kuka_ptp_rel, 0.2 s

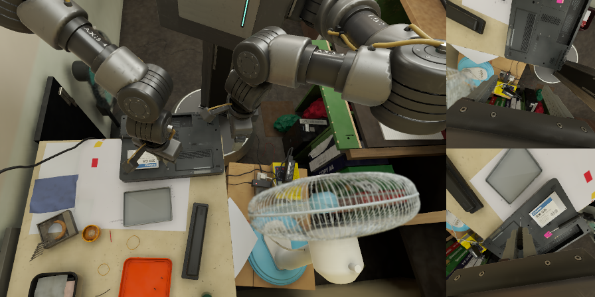R joints 109 -1 -118 94 -60 17 10, 498 -16 876, 0 0 -100, -8 -100 0, 10. L joints 115 21 -107 137 -68 10 139, 371 148 927, 0 -1 -100, -91 -42 0, 92. Torso joints 664. Base. Camera 681 157 1529, -38 -3 -92, -32 94 10

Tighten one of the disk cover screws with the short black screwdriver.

R: PTP_REL {A1 0.98, A2 -0.52, A3 -1.72, A4 0.20, A5 2.01, A6 0.75, A7 -13.86}
R: GRIP(0.0)
L: PTP_REL {A1 -0.05, A2 -0.05, A3 -0.02, A4 -0.08, A5 -0.01, A6 -0.02, A7 -0.03}
